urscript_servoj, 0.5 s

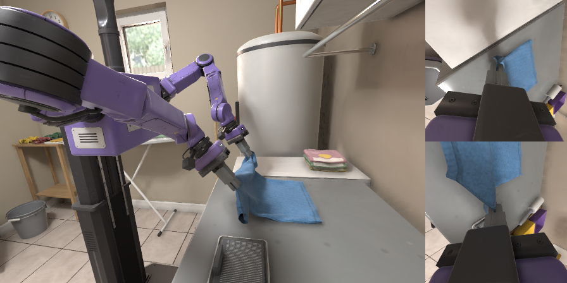R joints 106 46 57 134 -116 -84 37, 466 -138 968, 64 -1 -77, 77 -1 64, 2. L joints 129 35 33 127 -110 -50 171, 492 163 956, 51 -5 -86, 70 -55 45, 3. Torso joints 805. Base. Camera 525 -628 1222, -22 94 -25, 98 21 -6
servoj([1.8424, 0.8097, 0.9885, 2.3449, -2.0238, -1.4701, 0.6522]) # right
rq_move(248) # right
servoj([2.2528, 0.6173, 0.5696, 2.2123, -1.9164, -0.8713, 2.9930]) # left
rq_move(248) # left
set_torso([0.805])
set_base([0.000, 0.000, 0.0000])

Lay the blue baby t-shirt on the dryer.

servoj([1.7093, 0.7885, 0.8919, 2.4800, -2.1209, -1.5872, 0.8644]) # right
rq_move(252) # right
servoj([2.0173, 0.8266, 0.6863, 2.3578, -1.9671, -1.0968, 3.0189]) # left
rq_move(249) # left
